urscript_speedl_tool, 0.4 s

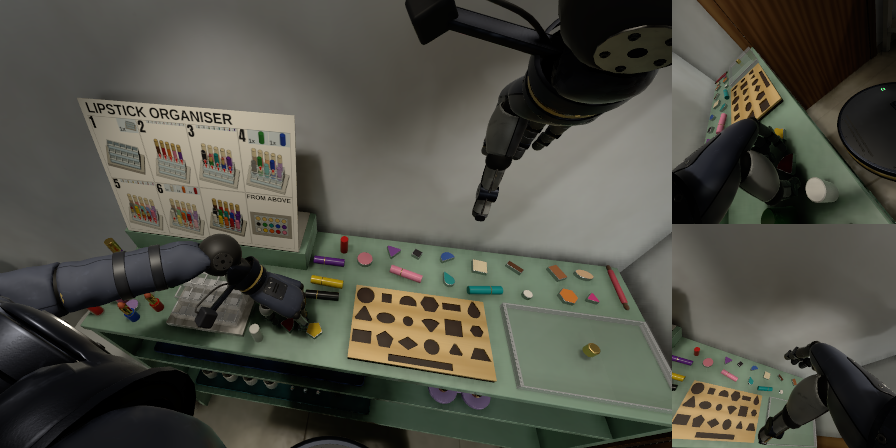R 173 226 272, 0 100 0, 41 0 91, 96, tips 15 -12 123, 21 106 124, 4 106 125, -13 107 122, -28 104 102. L -101 627 270, 0 100 -1, -98 0 22, 27, tips 15 -18 124, 15 -75 125, 6 -44 75, -10 -40 66, -21 -39 59. Base. Camera 641, 0 75 66, 100 0 0

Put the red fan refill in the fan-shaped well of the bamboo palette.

speedl(in_tool([0.000, 0.000, 0.000, 0.00, 0.00, 0.00]), a=5) # right
rq_move(0) # right
set_thumb([0.000, 0.000, 0.000]) # right
set_index([0.000, 0.000, 0.000]) # right
set_middle([0.000, 0.000, 0.000]) # right
set_ring([0.000, 0.000, 0.000]) # right
set_little([0.000, 0.000, 0.000]) # right
speedl(in_tool([-0.003, 0.005, -0.004, 0.00, -0.02, 0.00]), a=5) # left
rq_move(185) # left
set_thumb([0.000, 0.000, 0.000]) # left
set_index([-0.003, -0.002, 0.000]) # left
set_middle([0.000, 0.000, 0.000]) # left
set_ring([0.000, 0.000, 0.000]) # left
set_little([0.000, 0.000, 0.000]) # left
set_base([0.000, 0.000, 0.000])
